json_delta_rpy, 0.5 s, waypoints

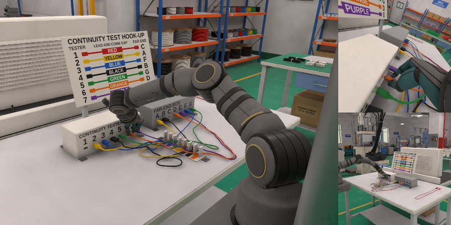R 651 -123 39, 41 -1 -91, -7 -100 -2, 0, tips 12 32 104, 13 50 105, 5 37 53. Base. Camera -122 526 525, 62 -69 -37, -73 -68 3

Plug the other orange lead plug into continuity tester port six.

{"arm": {"position": {"x": 13.6, "y": 1.8, "z": -1.1}, "rotation": {"roll": -0.1, "pitch": -0.7, "yaw": 0.3}, "thumb": {"thumb_x": 5.8, "thumb_y": 24.1, "thumb_z": -11.8}, "index": {"index_x": 5.3, "index_y": -26.4, "index_z": -13.5}, "middle": {"middle_x": 0.0, "middle_y": 0.1, "middle_z": 0.0}}, "base": {"forward": 0.1, "left": 0.2, "turn_left": 0.0}}
